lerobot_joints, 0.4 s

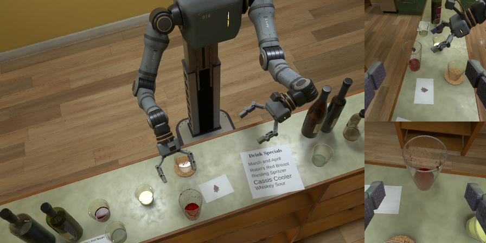R joints 25 31 98 34 -69 -2, 678 -344 1254, 79 8 -61, 11 -99 1, 106. L joints 64 -10 58 60 -89 125, 668 -79 1425, 13 -93 -35, -99 -14 0, 106. Torso joints 942. Camera 1261 -418 2504, -54 10 -83, 30 95 -8
{"right_j1.pos": 25.5, "right_j2.pos": 30.5, "right_j3.pos": 97.6, "right_j4.pos": 33.8, "right_j5.pos": -69.2, "right_j6.pos": -1.8, "right_grip.pos": 100, "left_j1.pos": 63.7, "left_j2.pos": -9.6, "left_j3.pos": 58.1, "left_j4.pos": 60.5, "left_j5.pos": -89.4, "left_j6.pos": 124.6, "left_grip.pos": 100, "t1.pos": 941.9}

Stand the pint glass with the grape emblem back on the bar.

{"right_j1.pos": 24.9, "right_j2.pos": 31.9, "right_j3.pos": 99.2, "right_j4.pos": 35.0, "right_j5.pos": -70.0, "right_j6.pos": -0.7, "right_grip.pos": 99, "left_j1.pos": 63.6, "left_j2.pos": -9.6, "left_j3.pos": 58.3, "left_j4.pos": 60.4, "left_j5.pos": -89.4, "left_j6.pos": 124.7, "left_grip.pos": 100, "t1.pos": 941.9}
